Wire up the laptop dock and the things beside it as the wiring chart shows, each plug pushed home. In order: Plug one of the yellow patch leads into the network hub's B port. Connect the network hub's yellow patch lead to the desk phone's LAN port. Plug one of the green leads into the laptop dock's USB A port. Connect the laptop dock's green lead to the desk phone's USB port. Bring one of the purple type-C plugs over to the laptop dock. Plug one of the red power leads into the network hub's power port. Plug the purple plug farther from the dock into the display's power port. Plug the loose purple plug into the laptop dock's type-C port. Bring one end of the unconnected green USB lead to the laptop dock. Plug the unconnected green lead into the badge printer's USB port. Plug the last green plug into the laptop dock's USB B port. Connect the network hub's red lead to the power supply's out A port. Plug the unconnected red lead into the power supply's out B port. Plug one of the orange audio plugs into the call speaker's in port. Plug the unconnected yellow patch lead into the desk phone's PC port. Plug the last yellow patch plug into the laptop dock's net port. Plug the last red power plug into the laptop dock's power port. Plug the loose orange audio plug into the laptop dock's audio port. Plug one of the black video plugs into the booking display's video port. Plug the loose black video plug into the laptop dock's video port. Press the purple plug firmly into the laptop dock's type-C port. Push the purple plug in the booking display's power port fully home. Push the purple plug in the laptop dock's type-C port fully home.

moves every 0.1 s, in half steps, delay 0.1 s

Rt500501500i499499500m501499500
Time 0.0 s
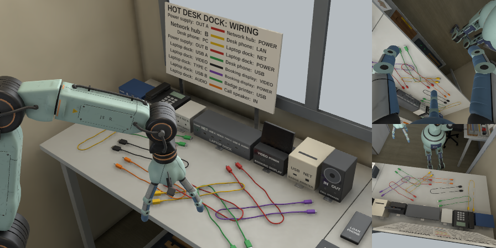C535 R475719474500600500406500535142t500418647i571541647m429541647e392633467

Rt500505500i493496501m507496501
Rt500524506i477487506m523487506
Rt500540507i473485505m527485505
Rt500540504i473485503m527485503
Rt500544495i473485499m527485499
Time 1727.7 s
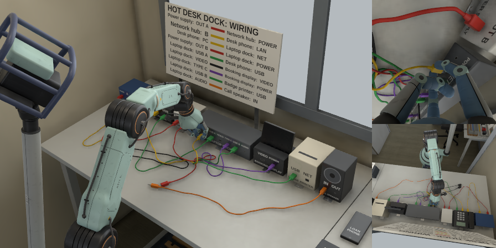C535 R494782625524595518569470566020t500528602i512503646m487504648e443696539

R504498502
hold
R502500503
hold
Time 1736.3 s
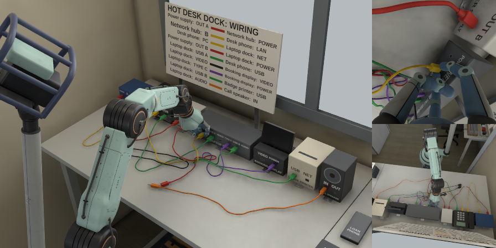C535 R495782627530592526566460564028t500528602i515513646m488514649e442695537

R482502481490488511500
R482500478489486513500i499497502m499499501
R484502481489488513500i499494503m496497504
R491502489493492508500i498491502m496494504
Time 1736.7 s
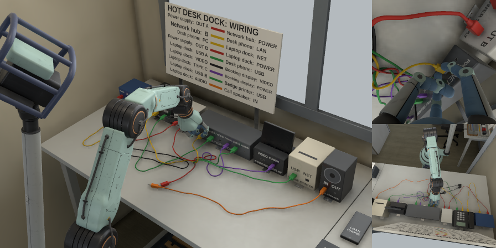C535 R492782624522595523563468570031t500529602i515516648m489516646e442694535

Ri496491500m496495503
Ri500498498m499498499
Ri502502497m499500497
Ri504503498m499500497
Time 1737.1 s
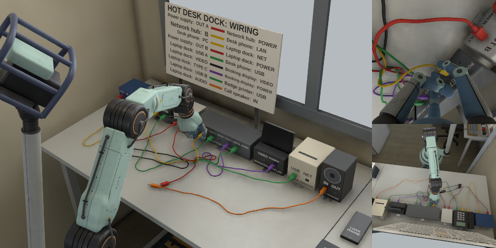C535 R491782622518596521562472573026t500529602i513507649m484511651e443694535

Rm498500498
Ri498498499m501498498
Ri490494499m508494499
hold
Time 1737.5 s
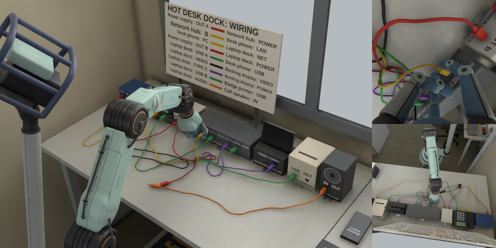C535 R491782622518596521562472573028t500529602i516510647m484510647e443694535

hold
hold
Ri499499500
hold
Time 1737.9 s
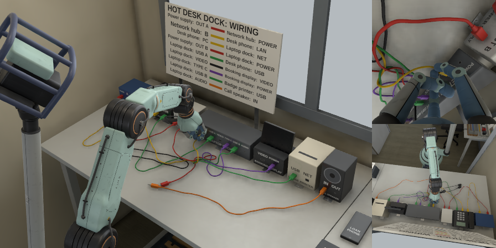C535 R491782622518596521562472573015t500529602i507504647m491505647e443694535

hold
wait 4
R506502506
R510504513
R511502510
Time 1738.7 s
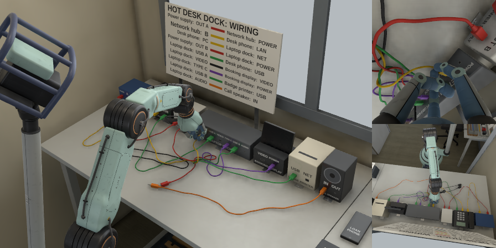C535 R491782623518596521562472573015t500529602i507504647m492505646e443694536

R508500507m500502501
R508500507i499503500m500506502
R511500507i499506500m500510502
R512500509i498509501m499515504
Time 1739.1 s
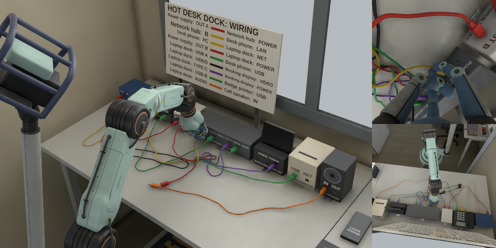C535 R493782624518596521562472573013t500528602i507501646m492500645e444696537

R513502511i498512502m499520504
R514502513i497515502m498524504
R516502516i497519502m497526504
R515504517i500502500m500503500
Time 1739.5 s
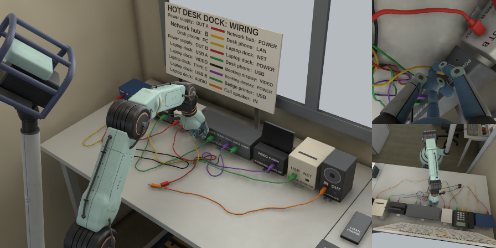C535 R494782624518596521562473573014t500529602i507503646m491503647e445697538

R517504518i500504501m500505500
R515504514i500507502m501509501
Ri499516504m501518503
Ri499523505m499524505
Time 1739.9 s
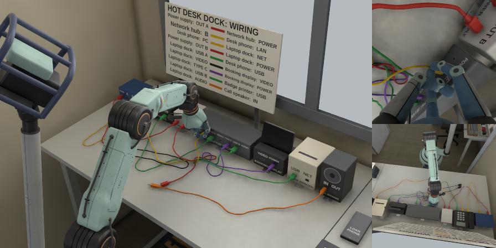C535 R495782626518596521562473573014t500529602i507496644m491497644e445698540

Ri502525506m496526507
R509504508
R503504501
R496506493
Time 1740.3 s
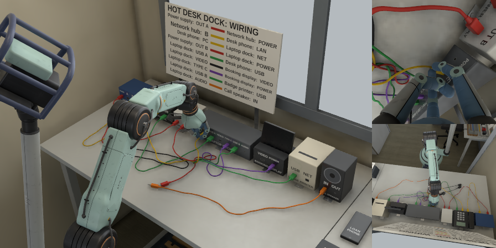C535 R494782625517596521562473574014t500529602i507500646m491500646e445698539

R494506490
R495504491
R498502497i499490496m500491496
R503502501i499481492m501482493
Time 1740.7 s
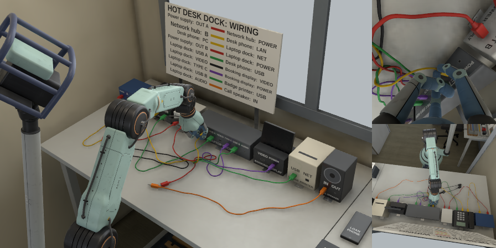C535 R492782622518596521562472573024t500529602i508513649m491513649e443695536

Ri498478491m501480492
Ri498495498m501496499
Ri507510502m493510502
Ri508513503m493512503
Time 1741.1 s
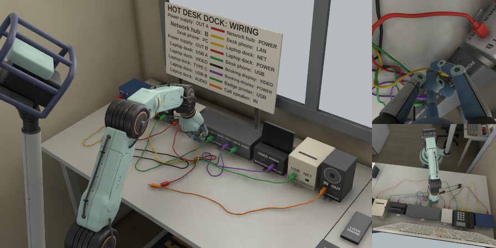C535 R493783623518596521562472573016t500529602i508496643m490497643e443695536

Ri508511502m494509502
hold
Ri502502501
hold
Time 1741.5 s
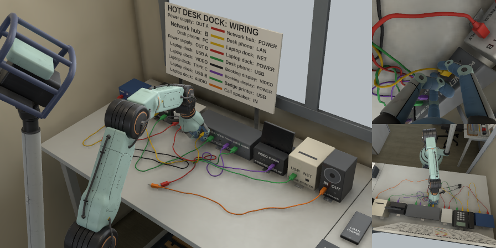C535 R493783622518596521562472573027t500529602i516509646m484509646e443695536

hold
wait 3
R494484494
R489466485500498500500
R475452466500488500500
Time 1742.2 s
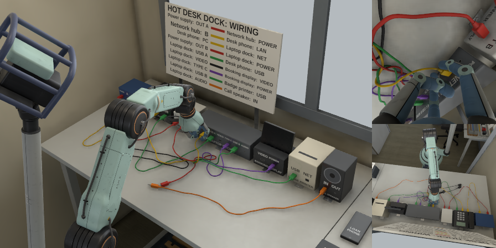C535 R492781622518596521562472573028t500529602i517509647m484509646e443694535

R463448445498474501500
R464462438498450501500
R470480441498430501500
R474490448497420502500
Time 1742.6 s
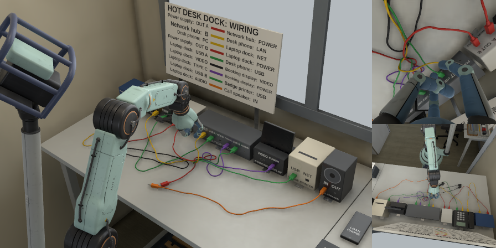C535 R485772612513596525545472585028t500529602i517509647m484509646e438685524

R477496453496416500500
R482500457497414499500
R483498459497414499500
R484498461496414500500
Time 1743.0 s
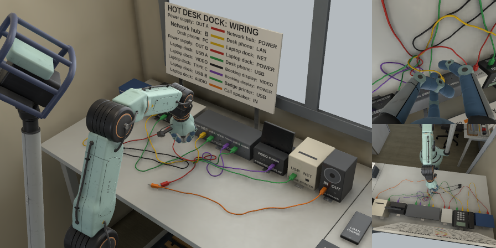C535 R479770601497596527486473595028t500529602i517509647m484509646e436682516

R483500463496416500500
R483502463497414499500
R481502463497414499500
R481502463497414499500
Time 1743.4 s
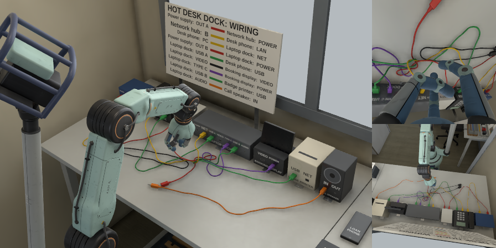C535 R475770593482597518431475568028t500528602i517509647m484509646e437682516

R481504463499416498500
R481506460499418498500
R478508458499416498500
R477514456499416498500
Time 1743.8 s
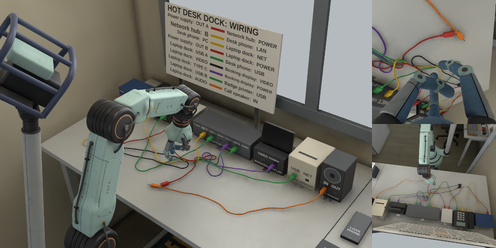C535 R471771584476597504404476513028t500529602i517509647m484509646e436682516

R476522454499420498500
R477534456499436498500
R480544461499456498500
R488540475500476500500
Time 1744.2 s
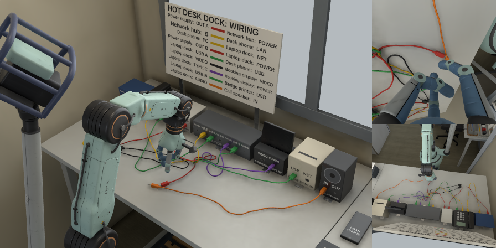C535 R465776573480597491412477458028t500528602i517509647m484509646e434680513

R493528488
R498516497
hold
hold
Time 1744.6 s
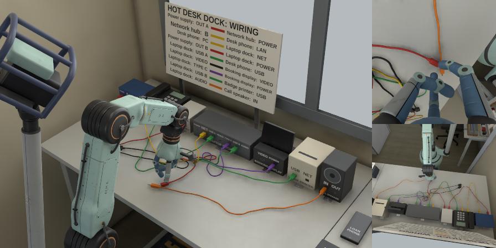C535 R463782570481597488417477449028t500529602i517509647m484509646e434680513

hold
hold
hold
R503502501500504500500
R508504502500506500500
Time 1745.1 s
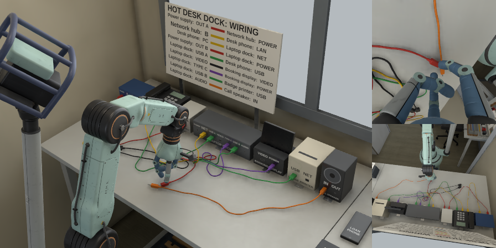C535 R463782570481597489417477449028t500529602i517509647m484509646e434680513

R509506504500506500500
R508508502500508500500
R508506502500508500500
R508506502500508500500
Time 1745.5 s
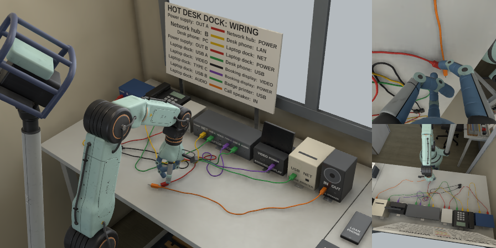C535 R465784570480597490414477454028t500528602i517509647m484509646e435681514

R508506502499508498500
R508506502499508498500
R509506504500508500500
R507506505500506500500
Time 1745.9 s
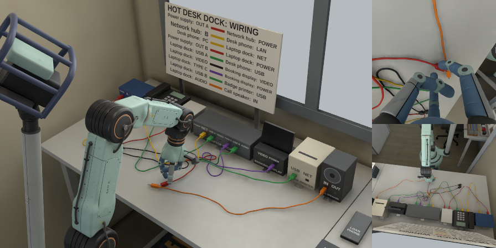C535 R467785571480597490411478460028t500529602i517509647m484509646e436681515

R504508502
R500510500
R500510500
R500510500
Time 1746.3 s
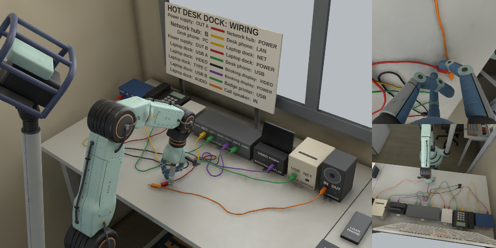C535 R468787571480597491411478461028t500528602i517509647m484509646e437682516

R500510500
R500510500
R500512500
R500510500
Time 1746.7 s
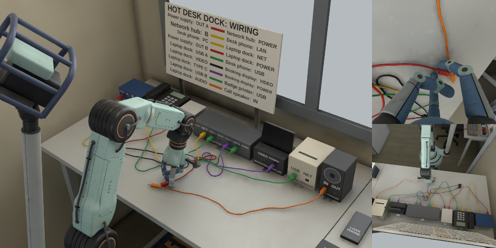C535 R468789571480597491411478461028t500529602i517509647m484509646e437683517

R500500500
Rm499501501
hold
hold
hold
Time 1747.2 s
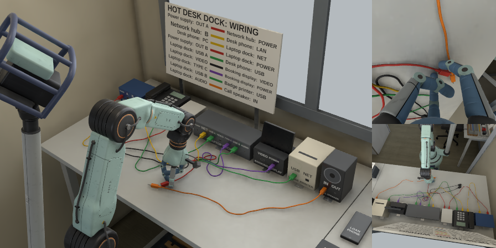C535 R468789571480597491411478461028t500529602i517509647m483510647e437683517

hold
R500498500
R499496498m500500501
R494496497
R488498495m501500500
R485502495
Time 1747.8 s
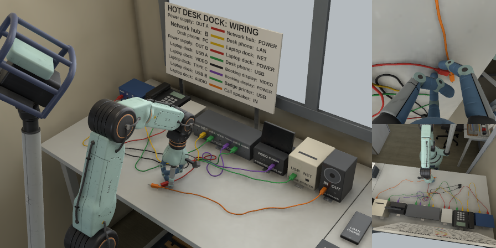C535 R467789571480597491411478461029t500529602i517509647m483510647e437682517

R487502494m500500499
hold
R497500499
hold
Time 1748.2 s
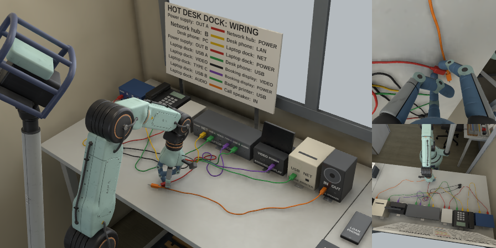C535 R465789570480598491411478461028t500529602i517509647m484510647e436682515

hold
Ri492495500m508495500
hold
hold
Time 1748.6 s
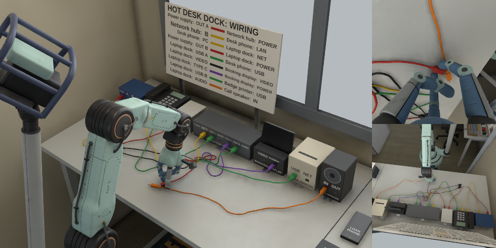C535 R465789570480597491411478461026t500529602i515509647m485509647e436682515

Ri492497498m507496498
Ri489496497m511495497
Ri485495495m514494495
Ri483495493m517493493
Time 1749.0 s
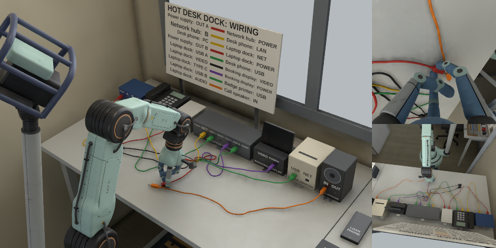C535 R465789570480597491411478461021t500528602i512506648m488506648e436681515

Ri480495490m520493490
Ri479496488m522494487
hold
hold
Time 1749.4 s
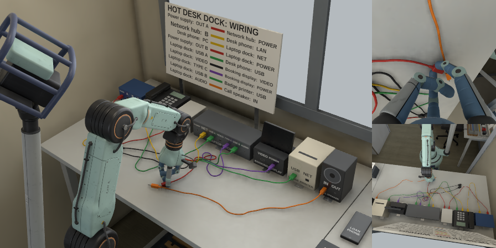C535 R465788570480597491411478461019t500529602i512504648m488504648e436681515

hold
R497496499
R494490501500502500500
R492484502
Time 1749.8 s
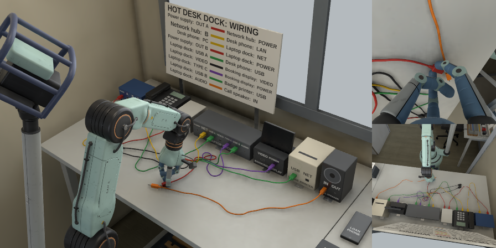C535 R465788570480597491411478461019t500529602i512503648m489503648e436681515

R491482501501500502500
R487482501
R485484502
R483486503
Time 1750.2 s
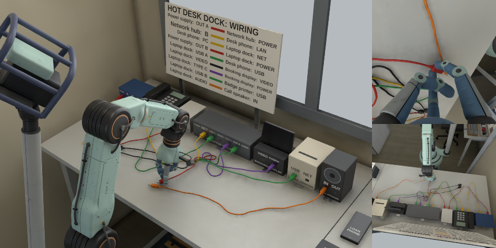C535 R462785570479597491410477462019t500529602i512503648m489503648e434680513

R482488501
R479490500
R475494501
R473496502
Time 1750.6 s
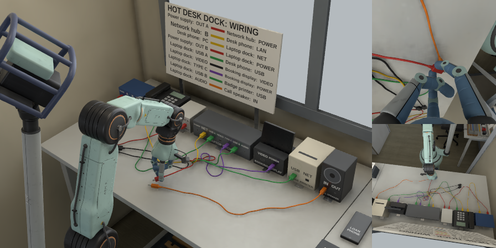C535 R458782571479597491410477462019t500528602i512503648m489503648e432679511

R473498502
R473500502500498500500
R474502499
R475504501
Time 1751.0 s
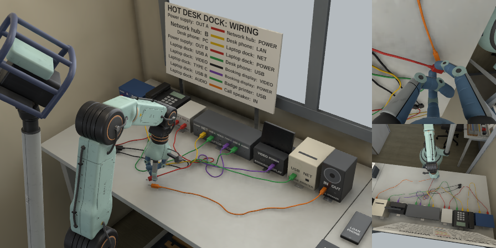C535 R452782571479597491411477461019t500529602i512503648m489503647e430678509

R477504500
R479502500
R482502501501498502500
R489502502
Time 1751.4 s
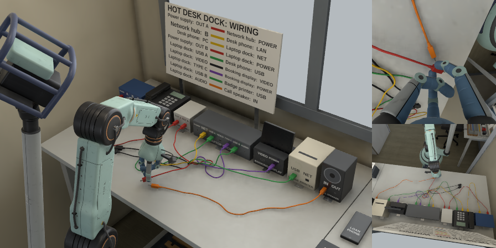C535 R447782571479597491411477461019t500528602i512503648m489503647e430678508

hold
hold
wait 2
R499500498
R496500498500502500500
